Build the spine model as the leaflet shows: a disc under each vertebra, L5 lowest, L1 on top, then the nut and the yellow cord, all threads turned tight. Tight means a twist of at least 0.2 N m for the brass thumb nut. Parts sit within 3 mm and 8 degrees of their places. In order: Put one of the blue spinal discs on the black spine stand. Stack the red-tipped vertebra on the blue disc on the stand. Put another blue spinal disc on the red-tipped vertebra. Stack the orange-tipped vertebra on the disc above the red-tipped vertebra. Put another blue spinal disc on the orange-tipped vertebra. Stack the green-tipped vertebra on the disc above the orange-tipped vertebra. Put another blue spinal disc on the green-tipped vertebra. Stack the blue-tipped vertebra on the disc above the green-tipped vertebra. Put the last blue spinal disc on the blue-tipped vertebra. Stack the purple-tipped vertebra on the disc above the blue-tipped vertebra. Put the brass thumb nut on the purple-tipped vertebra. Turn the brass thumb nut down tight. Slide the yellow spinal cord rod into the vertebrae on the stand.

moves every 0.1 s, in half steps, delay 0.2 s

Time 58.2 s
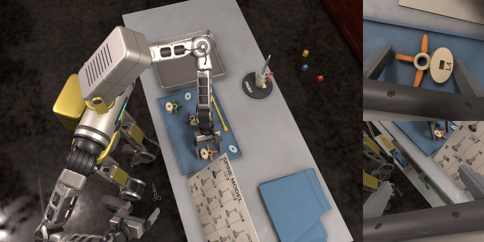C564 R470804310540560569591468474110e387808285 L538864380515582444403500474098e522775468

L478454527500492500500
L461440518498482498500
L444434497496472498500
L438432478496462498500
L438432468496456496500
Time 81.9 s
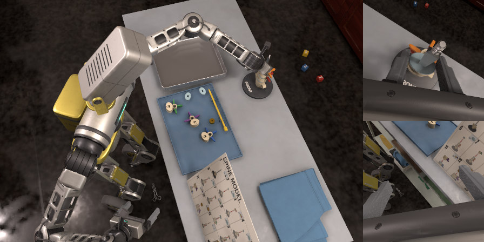C564 R470804310540560569591468474110e387808285 L606829479552576540561501421043e515764485

Le502504498
L500502500
hold
hold
L500502500500500500516
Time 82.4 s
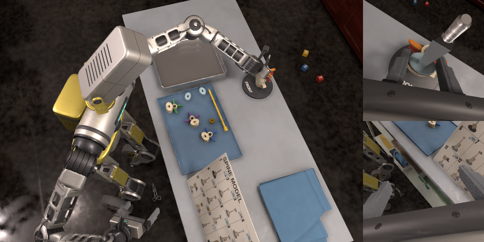C564 R470804310540560569591468474110e387808285 L606831479552575540561500421043e515765484

hold
hold
hold
L498498498
L492492495
L483484487
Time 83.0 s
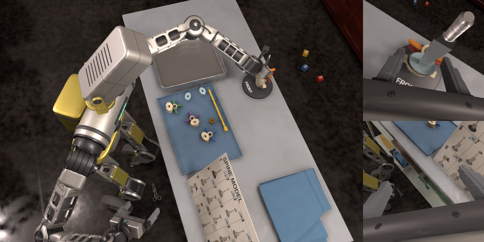C564 R470804310540560569591468474110e387808285 L606831479552576540561500421059e515765484

L469472478500502500500
L454464469500504500537
L442468468500514502500
L432478470500524502500
L424496477500538504500
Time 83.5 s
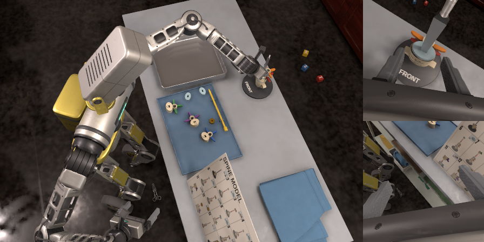C564 R470804310540560569591468474110e387808285 L596824472554576538557500418097e510761491

L417508479500550504500
L415514481500554504500
L415514481500554504500
L415514481500556504500
L413516481500556504500
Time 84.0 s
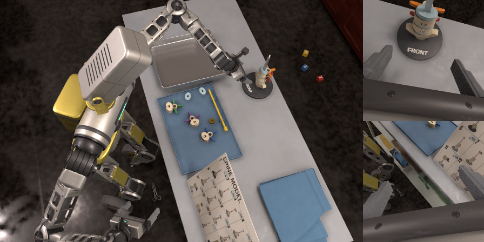C564 R470804310540560569591468474110e387808285 L576825467562577515522502402096e490765510

L413516483500554504500
L411514484500554502500
L411514482500556502500
L409516482502556504500
L411516484502554504500e414522507
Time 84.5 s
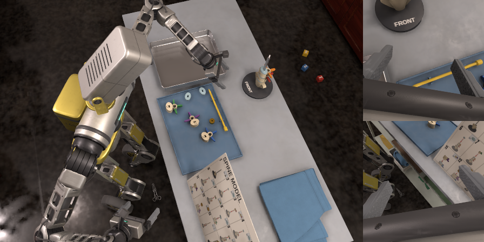C564 R470804310540560569591468474110e387808285 L549829462559579481466503406096e464775520

L409516484500554504500
L407514484500554504500
L407514486500556504500
L407514486500556504500e441498494
L407518486502556504500e449506491
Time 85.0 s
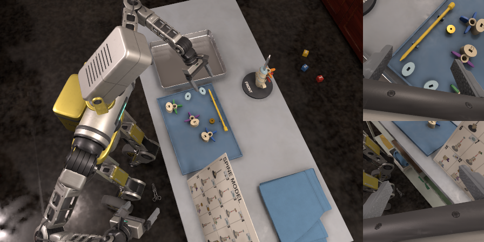C564 R470804310540560569591468474110e387808285 L524833457540580456424502435096e442777520

L405526480502554504500
L408536476500548504500
L424548471500536504500
L446554467500522502500
L468544472500510502500
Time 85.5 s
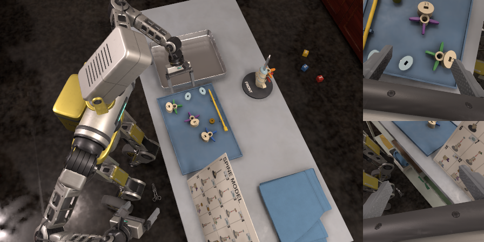C564 R470804310540560569591468474110e387808285 L502840452517582445404501472096e433776518

L483530483e528486506
L494514492
L498504498
hold
hold
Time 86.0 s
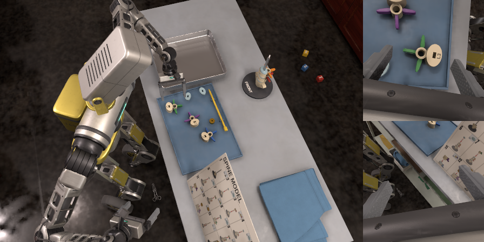C564 R470804310540560569591468474110e387808285 L495848447512582444402500479096e438774520

L502508498
L502520494e530492504
L501534488e553486507
L501544484e570486506
L501542486e570490502
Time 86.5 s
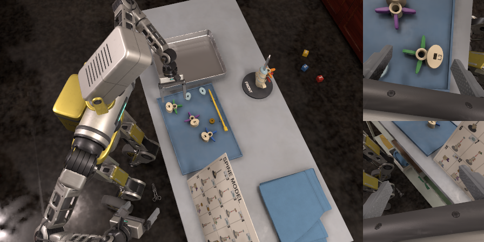C564 R470804310540560569591468474110e387808285 L496854445512582444402500479096e444772521

L501534488e560494498
L501528492e548498497
L502526494e540500498
L500522494502500500500e534502496
L500516494e526502496
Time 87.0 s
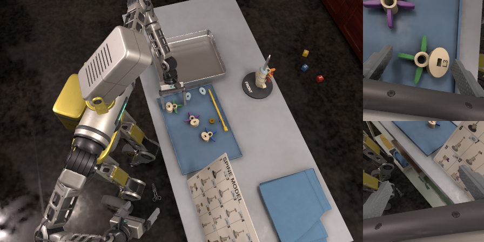C564 R470805310540560569591468474110e387808285 L496862442512582444402500479096e460771520

L500508498
hold
hold
L500500500500500500460
L500500500500500500460
L500500500500500500460
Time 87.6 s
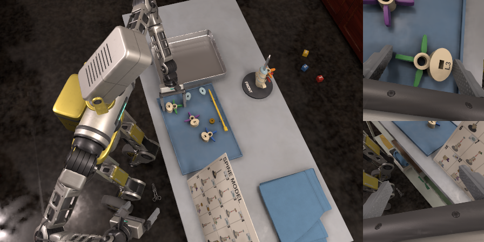C564 R470804310540560569591468474110e387808285 L496864442512582444402500479096e463771520

L500500500500500500490
L500500500500500500490
L500500500500500500490
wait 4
L500488500
Re500502500 L500472500e484486503
L502456496e478480503
Re498498500 L507448486e482484503
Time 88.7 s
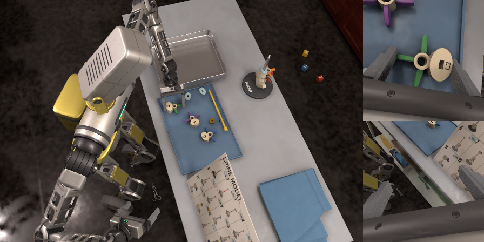C564 R470804310540560569591468474110e387808285 L496862442512582444402500478082e461770520

L524460462
L534482440
L545494419500498500500
L551500411
L552500407
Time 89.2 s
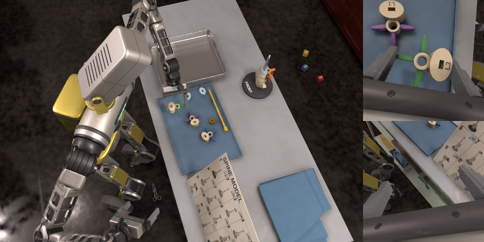C564 R470804310540560569591468474110e387808285 L503853429512582445402500478082e473772518

L552500407498496498500
L552500409
L552500409500496500500
L552500409
L551502411500498500500e569512418
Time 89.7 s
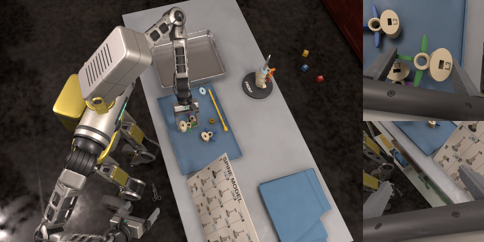C564 R470804310540560569591468474110e387808285 L516853406514582444403500476082e502778499

L543508423e554510427
L534516442e536514440
L520532467e518524461
L509544487e507526478
L502540498e501520490
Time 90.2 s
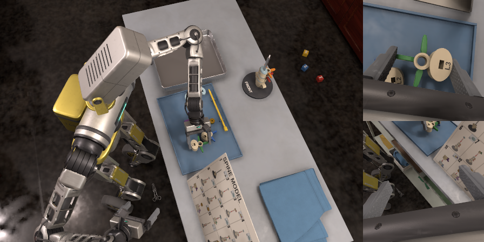C564 R470804310540560569591468474110e387808285 L528858385514582445403500475082e515783481

L500528500
L500514502
hold
hold
hold
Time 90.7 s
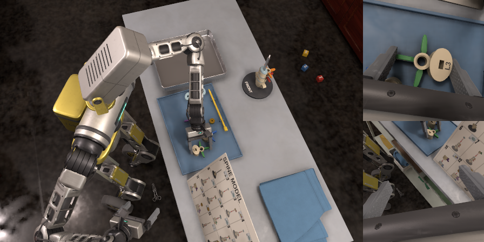C564 R470804310540560569591468474110e387808285 L528864385514582445403500475082e515786480

L500500500500498500516
hold
L498500500500500500500
hold
hold
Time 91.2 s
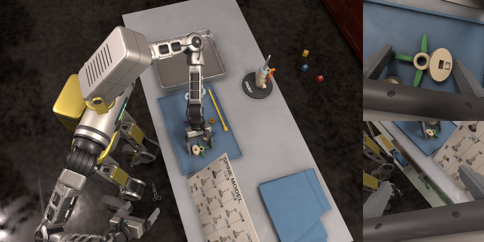C564 R470804310540560569591468474110e387808285 L528864385515582445403500474098e515786480

L499492508
L495482518500500500467
L486466525500494500500
L474452526500486500500
L460444508500472500500
L453446489500458500500e501516490
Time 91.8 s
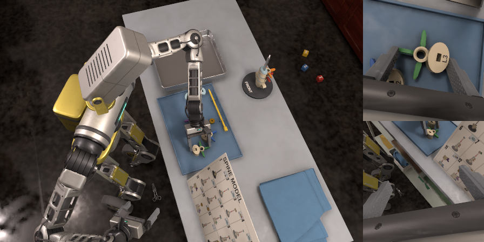C564 R470804310540560569591468474110e387808285 L526858389516582445404500471065e512784487

L456452477500448500500e518526463
L464458474500446500500
L477466479500444500500
L487474485500444500500
L493480490500444500500
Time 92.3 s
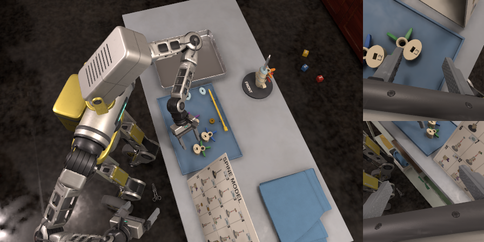C564 R470804310540560569591468474110e387808285 L515845386537582457424500435065e516792476

L498484494500446500500e513526421
L502488496500446500500e517506421
L504488498500444500500e519488421
L506488500502444500500e517478423
L506490500502446500500e514474429
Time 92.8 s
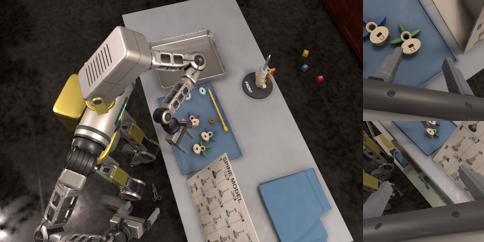C564 R470804310540560569591468474110e387808284 L514840384555582483472499404065e520796455

L508498501500446500500e508476437
L508510501500448500500e505480448
L510528503500460500500e500488462
L514542503500472500500e499496478
L512542503500486500500e499498488
